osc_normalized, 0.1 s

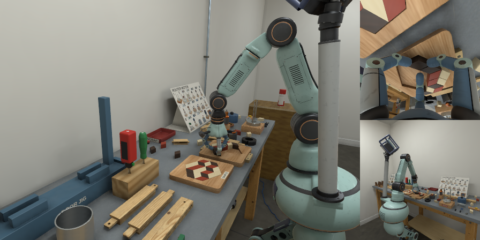R 324 29 38, -1 -13 -99, 50 -86 11, 35, tips 0 -27 133, 21 12 133, -22 12 133. Base. Camera 21 1004 487, 44 -85 -29, -89 -46 2

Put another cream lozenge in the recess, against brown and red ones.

[0.024, -0.023, 0.022, 0.007, -0.002, 0.000, 0.36, 0.000, 0.000, 0.000, 0.000, 0.000, 0.000, 0.000, 0.000, 0.000, 0.000, 0.000, 0.000]
